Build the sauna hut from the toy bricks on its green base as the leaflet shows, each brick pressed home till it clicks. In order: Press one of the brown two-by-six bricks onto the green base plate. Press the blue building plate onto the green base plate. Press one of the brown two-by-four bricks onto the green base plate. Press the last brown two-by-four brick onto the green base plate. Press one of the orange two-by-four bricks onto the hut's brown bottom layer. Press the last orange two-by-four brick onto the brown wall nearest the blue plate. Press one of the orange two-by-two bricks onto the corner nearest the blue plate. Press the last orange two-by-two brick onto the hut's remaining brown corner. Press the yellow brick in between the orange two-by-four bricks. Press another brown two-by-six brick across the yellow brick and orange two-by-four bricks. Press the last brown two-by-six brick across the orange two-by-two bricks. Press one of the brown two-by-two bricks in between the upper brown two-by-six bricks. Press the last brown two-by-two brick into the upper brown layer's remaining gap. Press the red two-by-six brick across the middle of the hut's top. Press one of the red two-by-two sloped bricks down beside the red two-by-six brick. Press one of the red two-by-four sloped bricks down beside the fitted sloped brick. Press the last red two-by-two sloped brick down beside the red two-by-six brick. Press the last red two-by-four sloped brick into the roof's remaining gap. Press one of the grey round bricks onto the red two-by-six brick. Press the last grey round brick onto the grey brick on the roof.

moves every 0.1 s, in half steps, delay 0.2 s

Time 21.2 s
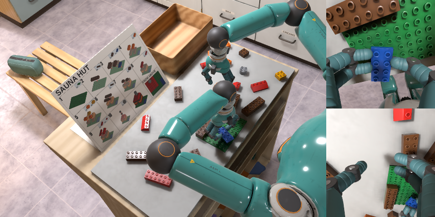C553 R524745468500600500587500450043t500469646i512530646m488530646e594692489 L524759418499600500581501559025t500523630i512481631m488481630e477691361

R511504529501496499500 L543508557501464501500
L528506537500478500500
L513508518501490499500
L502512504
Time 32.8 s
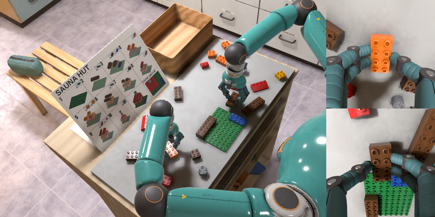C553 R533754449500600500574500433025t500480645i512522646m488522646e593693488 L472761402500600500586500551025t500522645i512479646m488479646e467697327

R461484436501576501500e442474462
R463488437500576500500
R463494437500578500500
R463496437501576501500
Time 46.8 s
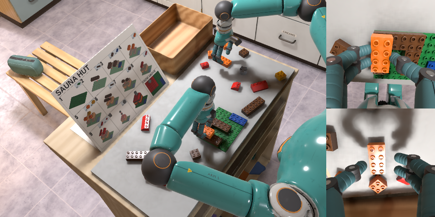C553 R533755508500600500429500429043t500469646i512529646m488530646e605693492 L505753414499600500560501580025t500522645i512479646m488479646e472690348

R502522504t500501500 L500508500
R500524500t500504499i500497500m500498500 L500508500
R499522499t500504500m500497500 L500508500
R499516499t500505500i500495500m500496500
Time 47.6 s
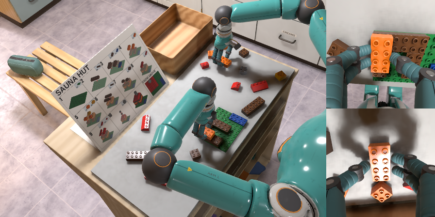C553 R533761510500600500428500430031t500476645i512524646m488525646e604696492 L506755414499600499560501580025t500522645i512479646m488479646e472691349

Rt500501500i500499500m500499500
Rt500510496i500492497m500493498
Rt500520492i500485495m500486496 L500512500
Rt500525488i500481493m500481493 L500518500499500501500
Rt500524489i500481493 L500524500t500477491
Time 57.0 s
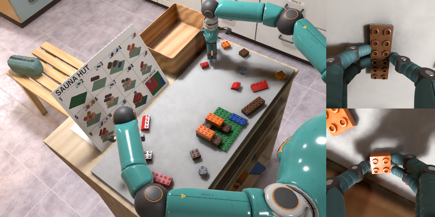C553 R521761522500600500494500400030t500476645i512523646m488523646e587703488 L443761398500600500507500600025t500521645i512478646m488479646e467699328

R500498497t500505499i500496499m500496499
R500488494500502500500t500516494i500489496m500489496
R501476484500504500500t500525490i500483494m500483494
R503462453500508500500t500525489i500482493m500483493e521466504
R504456421500514500500i500481493m500482493
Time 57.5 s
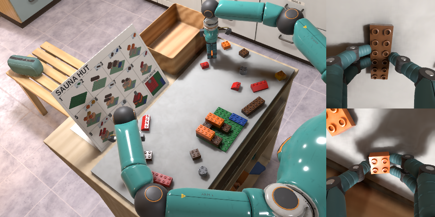C553 R521760521500600500493500400026t500477645i512521646m488521646e588701489 L443761398500600500507500600025t500521645i512478646m488479646e467699328

R504462397500520500500m500481493
R505474381499522499500t500524490
R505482375499522499500e514472497
R505490375499522499500e501474493
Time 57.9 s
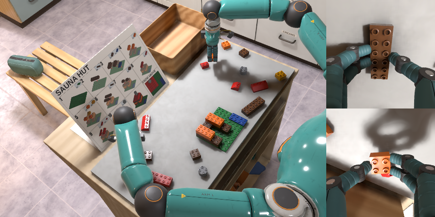C553 R522751502499600501482501402025t500478644i512521646m488521646e595694489 L443761398500600500507500600025t500521645i512478646m488479646e467699328

R506492374499522499500e493478490
R505492373499524499500e483478486
R504490374500524500500
R504490374499522501500
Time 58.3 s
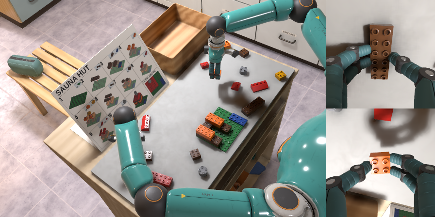C553 R523749474500600501465501406025t500478644i512521646m488521646e594688487 L443761398500600500507500600025t500521645i512478646m488479646e467699328

R505492375497522500500
R504492377499524499500e452474466
R502494375499524499500e447470458
R504496382500522500500
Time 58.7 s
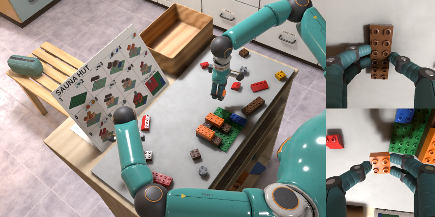C553 R523747446500600500450500414025t500478644i512521646m488521646e585683481 L443761398500600500507500600025t500521645i512478646m488479646e467699328

R505500408499516501500
R504504438497512500500
R501508470
R500510492
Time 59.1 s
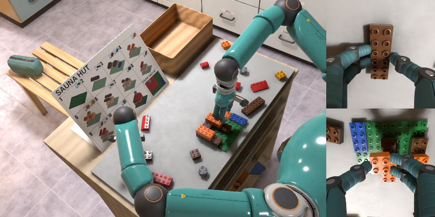C553 R523746423500600500438500422025t500478644i512521646m488521646e575679473 L443761398500600500507500600025t500521645i512478646m488479646e467699328

R500508500 Li500520492m500520493
hold
hold
hold
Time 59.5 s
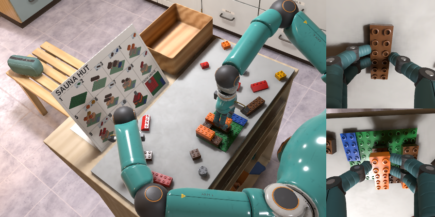C553 R524748421500600499436500423025t500478644i512521646m488521646e575680473 L443761398500600500507500600025t500521645i512478646m488479646e467699328

R500506503
R501514501499502499500
R501520501
R500522500
R499518501
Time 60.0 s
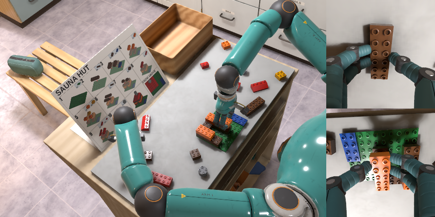C553 R524750421501600499436500423025t500478644i512521646m488521646e574682474 L443761398500600500507500600025t500521645i512478646m488479646e467699328

R499514501
R499512501
R500510500
R500506500
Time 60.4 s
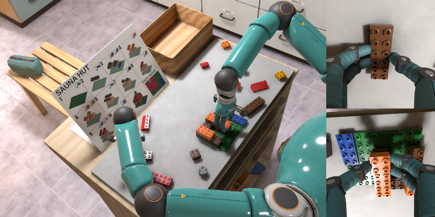C553 R523754421501600499436500423025t500478644i512521646m488521646e573684474 L443761398500600500507500600025t500521645i512478646m488479646e467699328

hold
R500504500500500500500
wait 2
R500508500499500501500
R500514500
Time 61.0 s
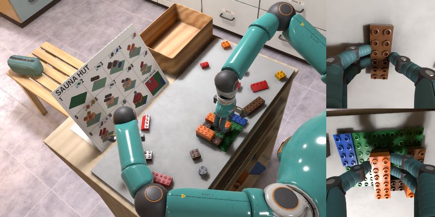C553 R523754421501600499436500423025t500478644i512521646m488521646e573684474 L443761398500600500507500600025t500521645i512478646m488479646e467699328

R500518500
R500518500e499504501
R500516500497500500500e503500503
Re500506503
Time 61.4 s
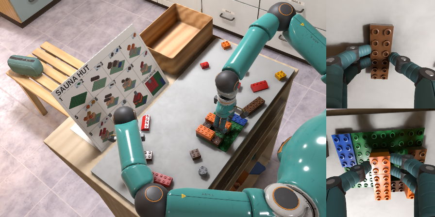C553 R523755421500600499436499423025t500478644i512520646m488521646e574684474 L443761398500600500507500600025t500521645i512478646m488479646e467699328

hold
R500516500
R500514500t500518493i500486495m500486495
R500508500501500499500t500506498i500495499m500495499
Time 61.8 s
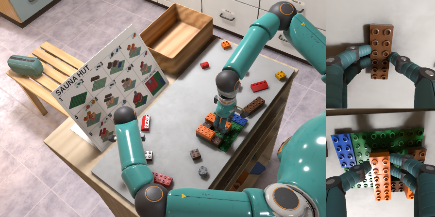C553 R523755421499600498436497423025t500478644i512520646m488521646e574684475 L443761398500600500507500600025t500521645i512478646m488479646e466699328

R500500500503500497500t500499500i500501500m500501500
R500498500t500498500i500502500m500502500
R500496500t500497500i500503500m500503500
R500486500t500497500i500504500m500504500
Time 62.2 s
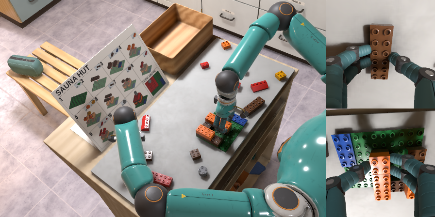C553 R523755421500600499436499423028t500476645i512522646m488522646e574684474 L443761398500600500507500600025t500521645i512478646m488479646e466699328

R500474503500502500500t500496500i500505500m500505500
R502460518
R504452540500504500500t500497501i500504501m500504501
R508454571500510500500e553480525
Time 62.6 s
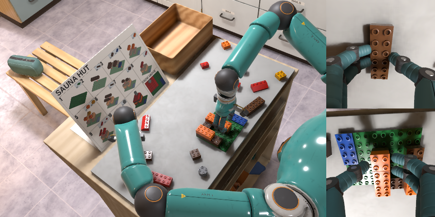C553 R523751422500600499436499423037t500472645i512526646m488527646e576682474 L443761398500600500507500600025t500521645i512478646m488479646e467699328

R511464599501514499500i500502500
R513476614501514499500t500499500
R515490618500514500500
R515496618501516501500
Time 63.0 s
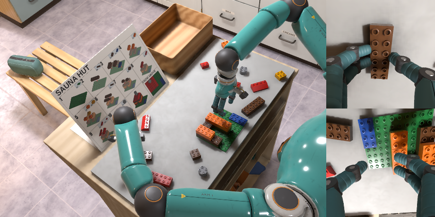C553 R526742439500600499430499429042t500470646i512529647m488530647e589680482 L443761398500600500507500600025t500521645i512478646m488479646e467699328

R513498620503516500500e554512524
R513500620501514499500e547508517
R515500618501514499500
R515500618503516500500
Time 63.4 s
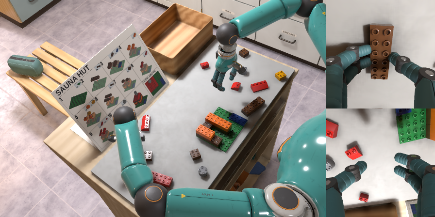C553 R529741466500600499422499437043t500469645i512530646m488530647e601683487 L443761398500600500507500600025t500521645i512478646m488479646e467699328

R513500620501516501500
R512500619501514501500
R513502620503514500500e504508504
R514512616501514499500e494510503
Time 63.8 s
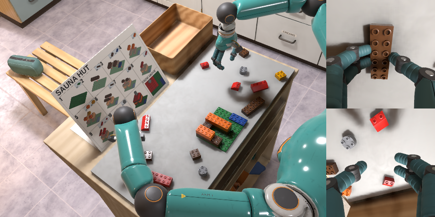C553 R533741493500600499415499447043t500469645i512530646m488530647e607687490 L443761398500600500507500600025t500521645i512478646m488479646e467699327

R511524610501514501500e486522506
R510544603501514501500e480530506
R510556595503512500500e477532503
R508550571503508500500
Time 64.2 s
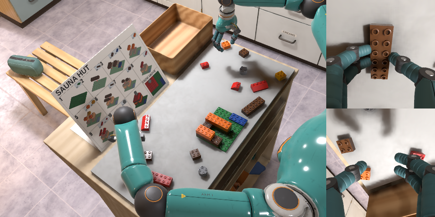C553 R536745518500600499410499457043t500469645i512530646m488530647e604692491 L443761398500600500507500600025t500521645i512478646m488479646e467699328

R504536545503506500500
R502518521
hold
hold
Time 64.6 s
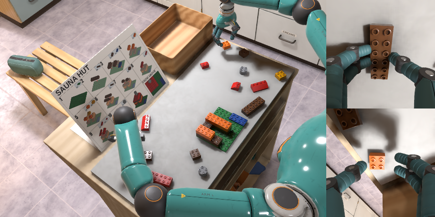C553 R539754532500600500407500462043t500469645i512530646m488530647e600696492 L443761398500600500507500600025t500521645i512478646m488479646e467699328

hold
R500504508500510500500
R502508516500516500500
R502516510499510501500
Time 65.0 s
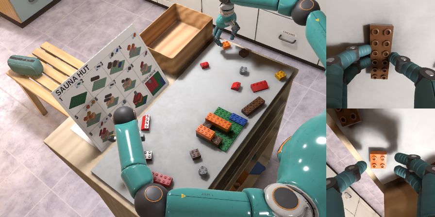C553 R539754533500600501407500463043t500469645i512530646m488530647e600697492 L443761398500600500507500600025t500521645i512478646m488479646e467699328

R501522501m500499500
R500524500500502500500t500504499i500497499m500496499
R500522500t500503500i500497500m500496500
R500516500t500504500i500496500m500495500
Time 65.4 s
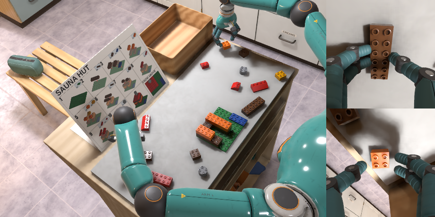C553 R539758534500600500405500469043t500469645i512530646m488529647e600699492 L443761398500600500507500600025t500521645i512478646m488479646e467699328

R500510500t500504500i500496500m500495500
Rt500504500i500496500m500495500
Rt500504500i500496500m500495500
Rt500504500i500496500m500495500
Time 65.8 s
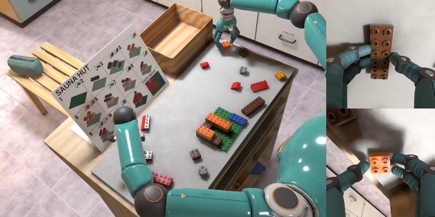C553 R539761534500600500405500470032t500474645i512525646m488523647e600700492 L443761398500600500507500600025t500521645i512478646m488479646e467699328

Rt500499501i500496501m500500499
R500498500t500501500i500501500m500498499
R500488494500498500500t500511496i500494498m500491497
R498476484t500521492i500487495m500484495
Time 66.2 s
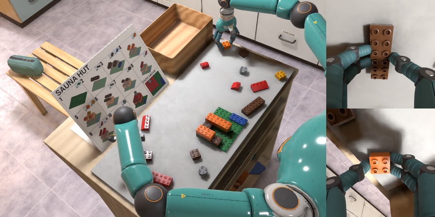C553 R539761534500600500405500470029t500475646i512522647m488522646e600700492 L443761398500600500507500600025t500521645i512478646m488479646e467699328

R492460456500494500500t500526489i500481493m500479493
R485452423500490500500e523462497
R480456399501486499500e522460494
R480466387500484500500m500479492e515470495
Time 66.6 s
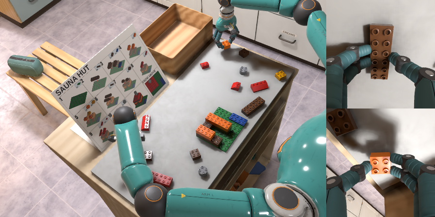C553 R537753525499600500406500465025t500478645i512521646m488521646e603695492 L443761398500600500507500600025t500521645i512478646m488479646e467699328

R478478380499484499500e506478494
R478490378499484499500e496482493
R478496378499484499500e486486492
R477496376499484499500e477486489
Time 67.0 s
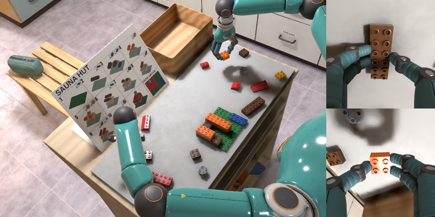C553 R532748499500600501411501454025t500478645i512521646m488521646e605689491 L443761398500600500507500600025t500521645i512478646m488479646e467699328

R477496376499484501500e464484485
R477494376499484501500e459484483
R477494376499482499500e447486477
R477496376499482499500e443486473
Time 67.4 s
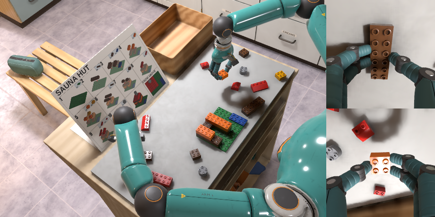C553 R526747471500600501418500443025t500478645i512521646m488521646e598685488 L443761398500600500507500600025t500521645i512478646m488479646e467699328

R475496378499484499500e437488468
R475494378500484500500e431486459
R477498379500484500500e431486454
R478496378499484501500e431484445
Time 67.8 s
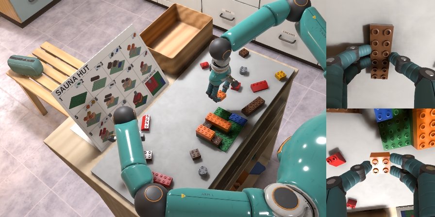C553 R520746443501600502426501433025t500478645i512521646m488521646e583682480 L443761398500600500507500600025t500521645i512478646m488479646e467699328

R477498379497484500500e430490440
R479502386499484499500e435494438
R483504410500488500500
R488506439499492501500
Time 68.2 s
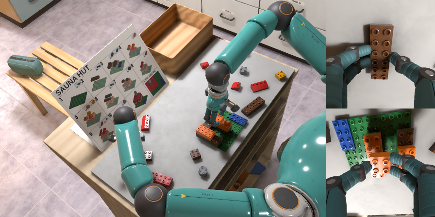C553 R515746416501600501435501424025t500478645i512521646m488521646e568680466 L443761398500600500507500600025t500521645i512478646m488479646e466699328

R495512470
R498512493
hold
hold
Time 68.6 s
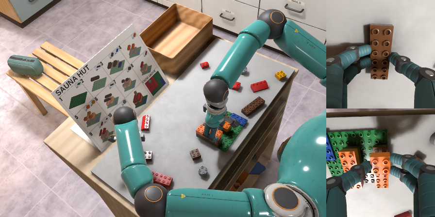C553 R514748408500600501438501422025t500478645i512521646m488521646e563680462 L443761398500600500507500600025t500521645i512478646m488479646e467699328

hold
R503506500499498501500
R503512500497496503500
R503518500497496503500
R501520501
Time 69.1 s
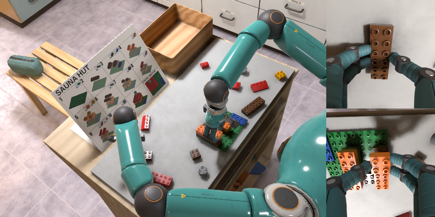C553 R514749408499600500438500421025t500478645i512521646m488521646e563681463 L443761398500600500507500600025t500521645i512478646m488479646e467699328

R499518501
R499516501
R499512501
R500510500
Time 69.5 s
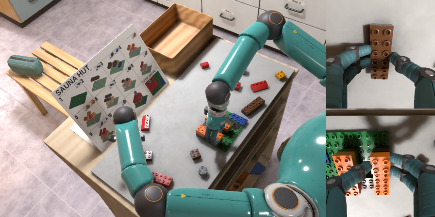C553 R514753408499600499439498421025t500478645i512521646m488521646e563684464 L443761398500600500507500600025t500521645i512478646m488479646e467699328

hold
hold
R500510500
R500514500499500501500
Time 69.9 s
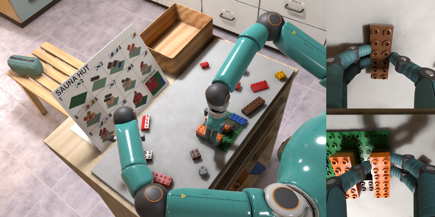C553 R514754409498600499439498421025t500478645i512521646m488520646e563684464 L443761398500600500507500600025t500521645i512478646m488479646e467699328

R500518500
R500520500 Lt500477490i500521491
R500516500499500499500
hold
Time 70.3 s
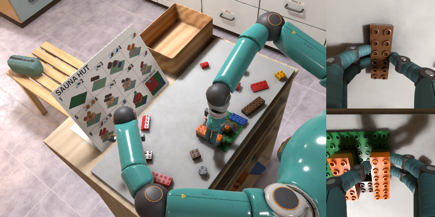C553 R514755409497600499439497421025t500478645i512521646m488520646e563685464 L443761398500600500507500600025t500521645i512478646m488479646e467699328

hold
R500508500501500499500t500512496i500491497m500490497
R500500500t500500501i500499500m500499500
R500498500501500499500t500499500i500501500m500501500e498492493
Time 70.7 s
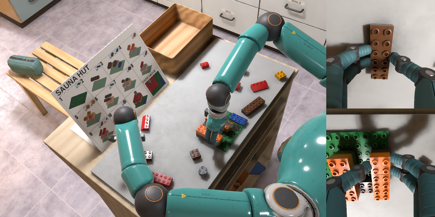C553 R514755409498600498439497421025t500478645i512521646m488520646e563685464 L443761398500600500507500600025t500521645i512479646m488479646e467699328

R500496500t500498500i500502500m500502500
R500486500t500497500i500503500m500503500
R501472501t500495500i500505500m500506500
R512456511500502500500
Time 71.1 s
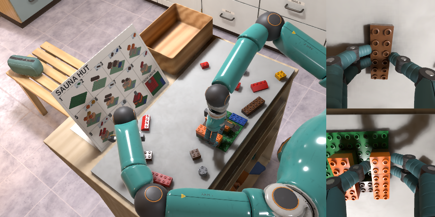C553 R514755409498600499439498421030t500475645i512523646m488523647e563684464 L443761398500600500507500600025t500521645i512479646m488479646e466699328

R525446526500506500500t500497500i500504500m500504500
R549450550500510500500t500498500m500503500e559470539
R570462572501514499500e584474557
R583478584500516497500m500501500e598488565
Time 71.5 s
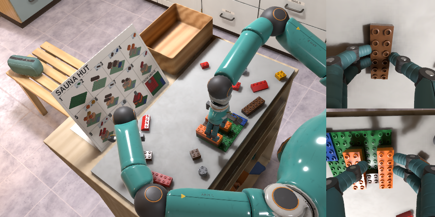C553 R518744413498600499437498423040t500471645i512528646m488528647e571678469 L443761398500600500507500600025t500521645i512479646m488479646e467699328

R590490588500516497500t500499500e609498565
R590496588501516499500e616504558
R589498590501518499500e622512549
R589498590500518497500e626518539
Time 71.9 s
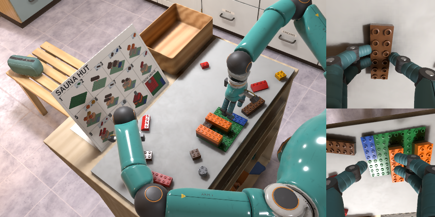C553 R537740431498600499428498431042t500470645i512529646m488530647e595677483 L443761398500600500507500600025t500521645i512479646m488479646e466699328

R592500589500516497500e631522528
R590500588501516499500e632524515
R589502587501516499500e630528502
R586508587500516497500
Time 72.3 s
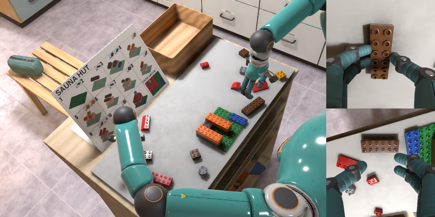C553 R557740451499600499420498441043t500469645i512529646m488530647e625682489 L443761398500600500507500600025t500521645i512479646m488479646e467699328

R584518585500516497500
R578542577501516499500
R567560566501514499500
R551556551501510499500
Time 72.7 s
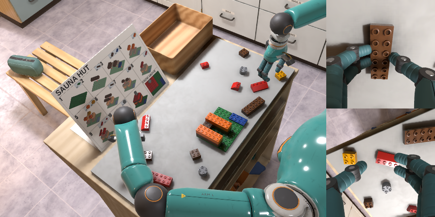C553 R577743470499600499413499451043t500469645i512529646m488530647e652690486 L443761398500600500507500600025t500521645i512479646m488479646e467699328

R533540534
R517520517501502499500
hold
hold
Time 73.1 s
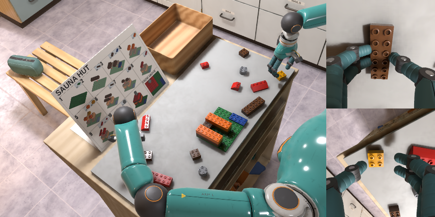C553 R587754480500600500410500457043t500469645i512529646m488530647e661693482 L443761398500600500507500600025t500521645i512479646m488479646e467699328

hold
hold
R500514506501504501500
R499530510501506501500
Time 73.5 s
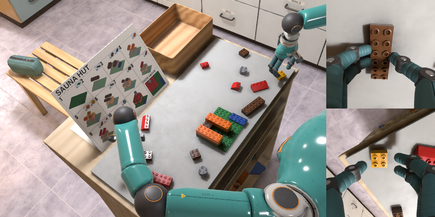C553 R587754480500600500410500457043t500469645i512529646m488530647e661693482 L443761398500600500507500600025t500521645i512479646m488479646e467699328

R502530507500504500500t500504499i500498500m500497499
R500522503t500503500m500496500
R500516500t500504500i500496500m500495500
R500510500t500504500i500496500m500496500
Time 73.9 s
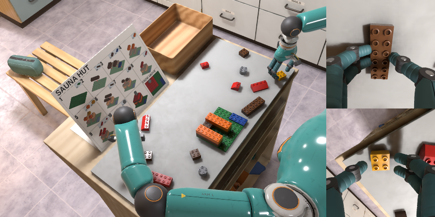C553 R588760481500600501408500460039t500472645i512528646m488528646e661693482 L443761398500600500507500600025t500521645i512479646m488479646e467699328

R500504500t500504500i500496500m500495500
Rt500504500i500496500m500495500
Rt500504500i500496500m500496500
Rt500499500i500496500m500501500
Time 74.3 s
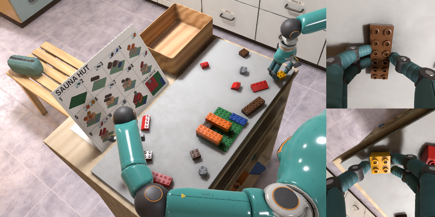C553 R588761481500600501408500460030t500476645i512523646m488523647e661693482 L443761398500600500507500600025t500521645i512479646m488479646e467699328

R499498499t500503499i500498500m500497499
R497488497499502501500t500514496i500491498m500489497
R488476492499506501500t500523491i500485495m500482494
R465464475499514501500t500525489i500482493m500481493
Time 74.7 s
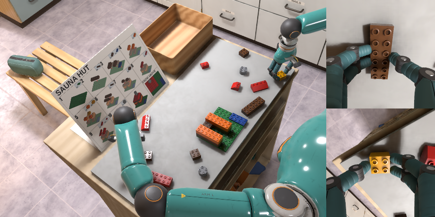C553 R587760481500600500408500460027t500477645i512522646m488521646e661693482 L443761398500600500507500600025t500521645i512479646m488479646e467699328

R438458458499524501500t500525489i500481493m500480493
R418464444497532500500m500479493e408478534
R406474436496536502500e392472530
R402482432496538502500e385472523
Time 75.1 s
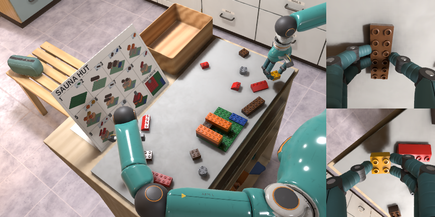C553 R575752472499600499403498476025t500479645i512521646m488521646e648690487 L443761398500600500507500600025t500521645i512479646m488479646e467699328

R402488429496540502500e379478515
R400492428494540503500e380478502
R399490429494538503500e379478491
R400490431494538503500e383480481
